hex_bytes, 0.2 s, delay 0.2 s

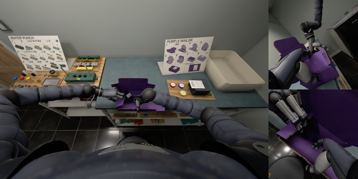R 15 637 261, -16 90 -40, -16 37 91, 64, tips 15 7 124, 24 86 125, 6 85 124, -9 40 66, -21 39 59. L -100 590 298, 52 86 2, -86 52 -2, 54, tips 15 -9 125, 24 -81 125, 6 -75 123, -10 -40 61, -21 -40 55. Base. Head 0 57. Camera 1549, 0 84 55, 100 0 0

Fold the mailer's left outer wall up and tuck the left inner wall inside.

8008008008008008003C280080080080080080080080080080080080080080080080080080080080080099280080080080080080080080880C8017F57E37FC7F07E8800800800800800
